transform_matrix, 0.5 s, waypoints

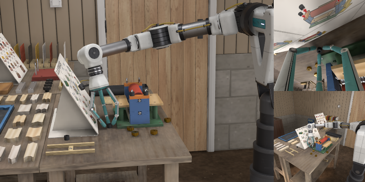R 639 -149 19, -19 20 -96, -86 -50 7, 27, tips 0 -20 200, 18 10 199, -17 10 199. Base. Camera 754 1628 588, -13 -96 -24, -99 14 -2
matrix: 0.470 -0.862 -0.192 0.639 -0.842 -0.503 0.195 -0.149 -0.264 0.070 -0.962 0.019; gripper: 0.027; thumb: 0.000 -0.020 0.200; index: 0.018 0.010 0.199; middle: -0.017 0.010 0.199
base: 0.000 0.000 0.000

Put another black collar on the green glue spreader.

matrix: 0.470 -0.862 -0.191 0.638 -0.842 -0.503 0.195 -0.148 -0.264 0.069 -0.962 0.013; gripper: 0.016; thumb: 0.000 -0.014 0.200; index: 0.010 0.006 0.200; middle: -0.013 0.008 0.199
